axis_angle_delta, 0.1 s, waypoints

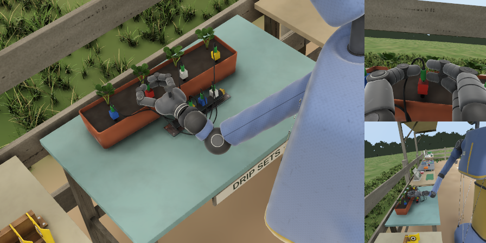R 868 -272 166, 96 -28 0, -28 -96 1, 11, tips 0 -22 159, 15 12 160, -15 13 160. Base. Camera -219 844 1622, 44 -52 -73, -82 -56 -10

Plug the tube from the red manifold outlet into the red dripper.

position: 0.0 0.1 0.0; rotation: 0.55 0.84 0.06 0.8; gripper: 0.9; thumb: 0.0 0.0 0.0; index: 0.0 -0.8 0.0; middle: 0.0 0.1 0.0
base: 0.0 0.0 0.0
